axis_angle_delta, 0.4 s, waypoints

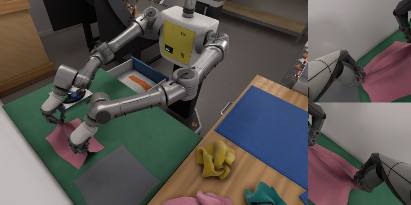R 864 -106 888, 2 0 -100, 100 3 2, 0, tips 16 36 134, 25 49 134, 7 49 135, -11 46 60. L 865 92 887, 2 0 -100, -100 4 -2, 0, tips 16 -38 135, 26 -52 135, 6 -53 136, -11 -46 60. Base. Camera 992 555 1593, -55 -44 -71, -67 74 6

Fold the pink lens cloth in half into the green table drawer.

right position: 0.0 0.0 0.5; rotation: -0.29 0.89 0.36 0.1; thumb: 0.1 1.2 -0.4; index: -0.2 -0.5 -0.2; middle: -0.1 -0.5 -0.3; ring: 0.0 0.0 0.0
left position: 0.0 0.0 0.5; rotation: 0.76 0.46 -0.47 0.1; gripper: 0.1; thumb: 0.2 -1.7 -0.6; index: -0.3 0.7 -0.3; middle: -0.1 0.7 -0.4; ring: 0.0 0.1 0.1
